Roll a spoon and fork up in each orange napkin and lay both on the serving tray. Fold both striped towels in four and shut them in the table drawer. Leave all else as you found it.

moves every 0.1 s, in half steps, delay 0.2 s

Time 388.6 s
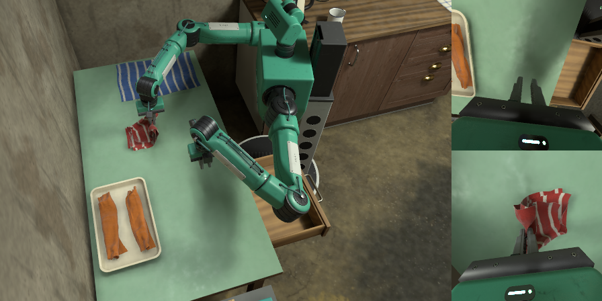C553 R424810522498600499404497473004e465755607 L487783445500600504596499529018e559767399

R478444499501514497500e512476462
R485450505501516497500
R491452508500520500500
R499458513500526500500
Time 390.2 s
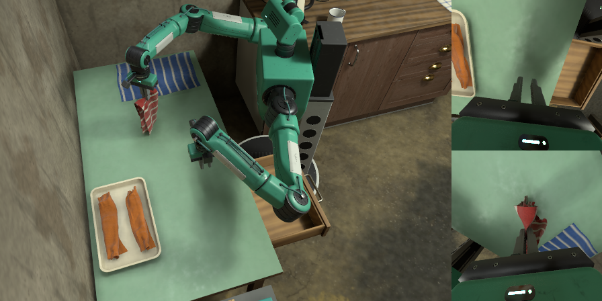C553 R424782531500600500407500535004e467740613 L487783445499600504596499529018e560767399

R540498531500534500500
R540496531500534500500
R539498529500532500500
R536498528500530500500
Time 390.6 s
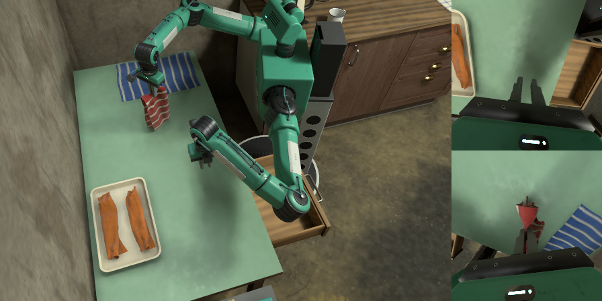C553 R432782537500600500419500559004e467737624 L487783445499600504596499529018e559767399

R534498527500528500500
R531498526500526500500
R527498521499520498500
R517498514499512498500
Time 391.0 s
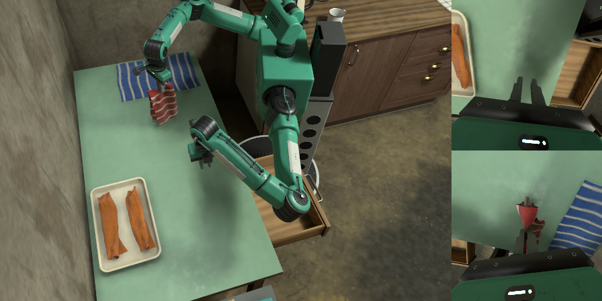C553 R439782542499600500432500573004e468736630 L487783445499600504596499528018e559767399

hold
hold
hold
hold
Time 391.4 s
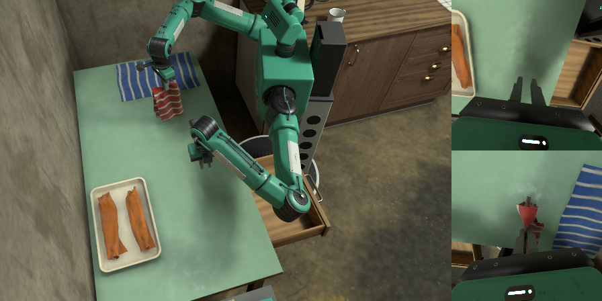C553 R442782544500600500440500580004e468736634 L487783445499600504596499528018e559767399

hold
hold
hold
hold
